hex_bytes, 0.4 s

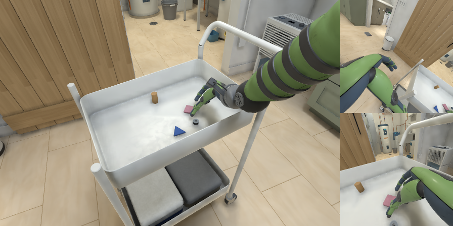R 68 456 510, -56 80 22, 27 -8 96, 35, tips 16 5 146, 15 76 144, 6 33 82. L -224 250 79, 36 61 71, 93 -18 -32, 118, tips 15 27 141, 23 -110 144, 6 -110 144. Camera 1171, -3 69 72, 100 5 0

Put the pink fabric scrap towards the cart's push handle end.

8267FC8737F781681CB43800800800800800800800800800800800800800800800000800800800800800800800800800
